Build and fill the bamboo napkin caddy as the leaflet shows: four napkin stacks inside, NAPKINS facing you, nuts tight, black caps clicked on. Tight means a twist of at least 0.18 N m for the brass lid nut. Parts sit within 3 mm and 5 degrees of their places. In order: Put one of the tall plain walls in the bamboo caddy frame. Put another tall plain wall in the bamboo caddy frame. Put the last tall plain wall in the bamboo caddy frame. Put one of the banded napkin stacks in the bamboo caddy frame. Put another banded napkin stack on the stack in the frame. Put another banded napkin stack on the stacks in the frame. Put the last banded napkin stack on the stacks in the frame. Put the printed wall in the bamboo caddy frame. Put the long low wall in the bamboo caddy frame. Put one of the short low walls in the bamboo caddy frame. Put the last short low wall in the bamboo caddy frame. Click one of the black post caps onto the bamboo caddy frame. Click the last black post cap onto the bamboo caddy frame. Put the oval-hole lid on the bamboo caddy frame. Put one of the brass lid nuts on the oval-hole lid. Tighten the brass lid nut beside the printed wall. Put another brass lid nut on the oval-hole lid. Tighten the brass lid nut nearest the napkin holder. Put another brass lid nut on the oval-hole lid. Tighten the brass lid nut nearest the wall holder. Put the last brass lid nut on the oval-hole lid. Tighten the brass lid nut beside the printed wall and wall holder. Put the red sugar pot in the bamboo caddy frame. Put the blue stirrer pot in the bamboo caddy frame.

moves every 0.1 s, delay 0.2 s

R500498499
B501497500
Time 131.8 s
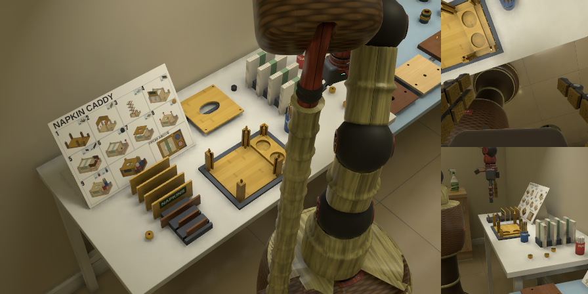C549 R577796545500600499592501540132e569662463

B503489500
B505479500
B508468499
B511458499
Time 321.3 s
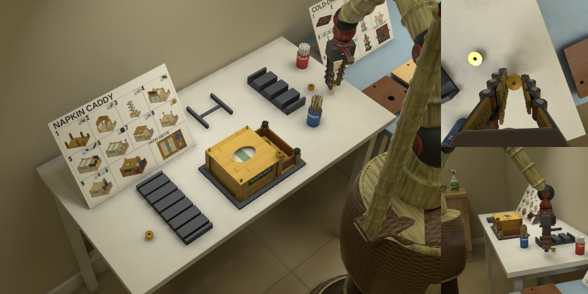C549 R598847631500600501595499532023e613701563

R483465485499462499500
R479469482499463500500
R476473479500463500500
R474477476500462500500
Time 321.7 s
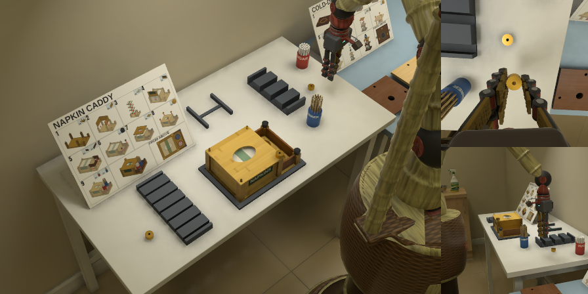C549 R591831626501600501565499576023e611690553

R472482475499462500500
R471486475499463500500
R470490474499463500500
R470492473500463500500
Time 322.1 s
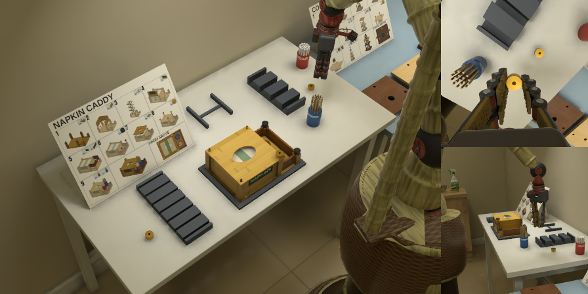C549 R580823616500600501513499599023e607682544

R470494473500463500500
R470495473499463500500
R470497473499463500500
R470498474500463501500
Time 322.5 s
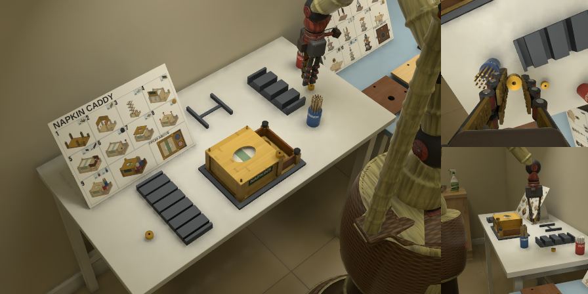C549 R566820604501600501459499591023e602679537

R470498473500462501500
R471499472499462500500
R471499473499463500500
R470499473499463500500
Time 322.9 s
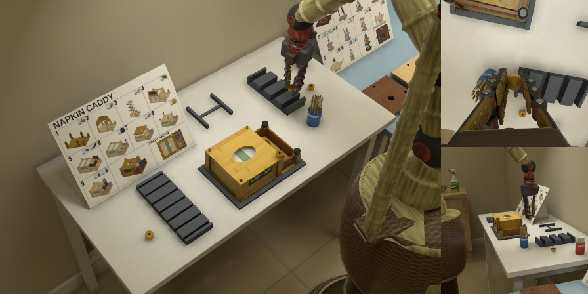C549 R553820593500600501416500554023e596677531

R470499473500463500500
R470499473500463501500
R470499473499463501500
R470498473499463500500
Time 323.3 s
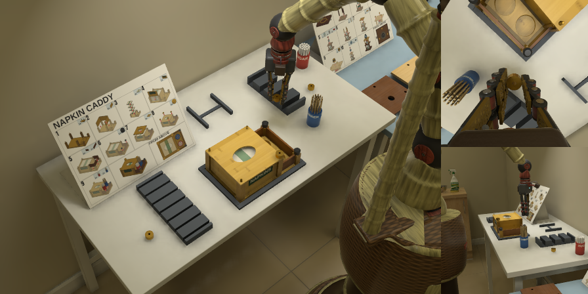C549 R539821581501600501400501501023e590677526

R470498473500464500500
R471499473500466501500
R473499474499474501500
R477499478499485501500
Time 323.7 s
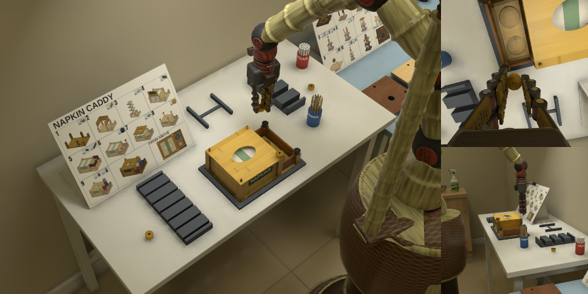C549 R526821569501600501414501449023e584678520

R485498485
R494498493500499501500
hold
hold
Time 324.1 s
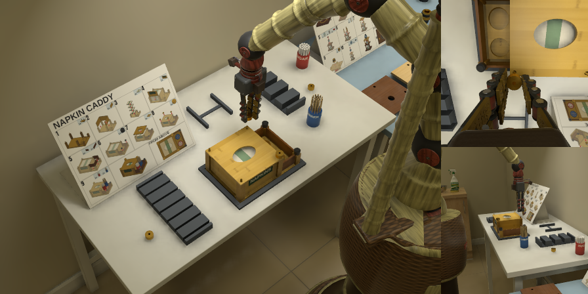C549 R517821561500600500426501433023e579679517

hold
hold
hold
R502497500
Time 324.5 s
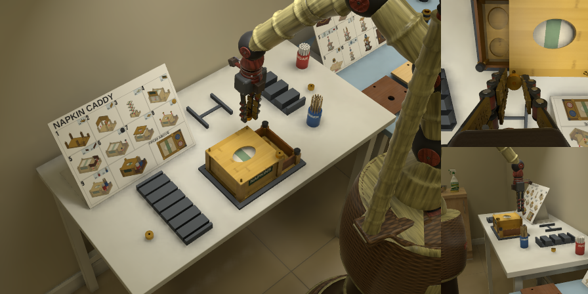C549 R517821561500600500426500433023e579679516

hold
R502497500
hold
hold
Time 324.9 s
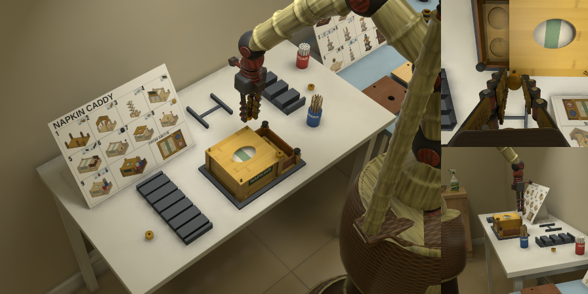C549 R517821561500600500426500433023e579679516

R500505500
R499512502499500500500
R500516501
R501515500
R502510499
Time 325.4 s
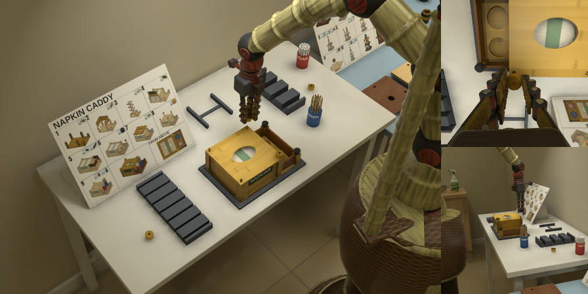C549 R517823562500600500426500433023e577680518

R502506499
R502505499
R502506499
hold
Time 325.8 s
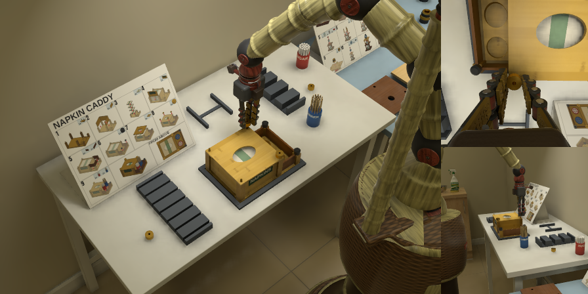C549 R517829562500600499426500433023e575683520

hold
hold
hold
R501500500500508500500
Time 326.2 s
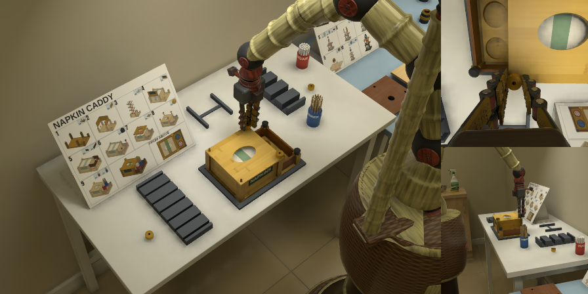C549 R517831562500600499426500433023e574684520

R501503500500518500500
R501502499500533500500
R501500499500547500500
R501500499500553500500
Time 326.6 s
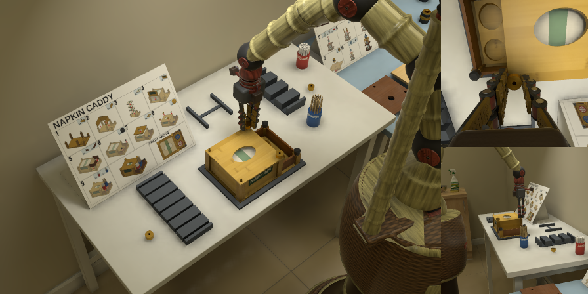C549 R517832562500600499418500443023e574685521

R501500499500554500500
R501500499500555500500
R501500499500555500500
R501500499500555500500
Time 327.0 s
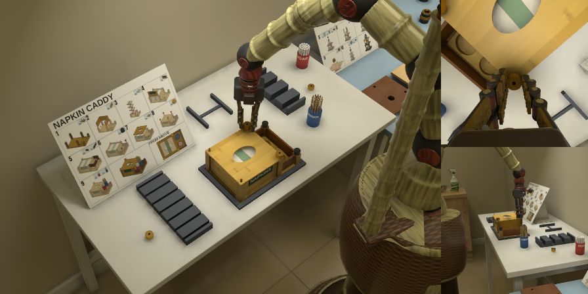C549 R517832562500600500401500514023e574685521

R500500498500555501500
R500500498500555501500
R501500499500555500500
R501499499500555501500
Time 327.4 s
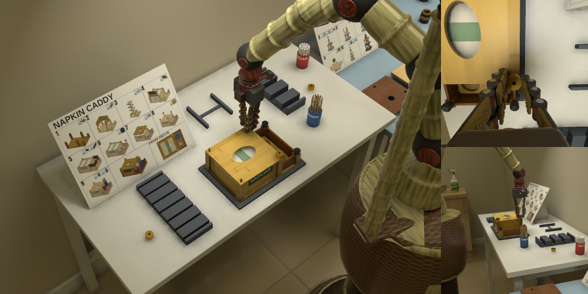C549 R517832562500600500443500582023e574685520

R501499499500555501500
R501499499500554501500
R501499500500554501500
R501499500500555501500
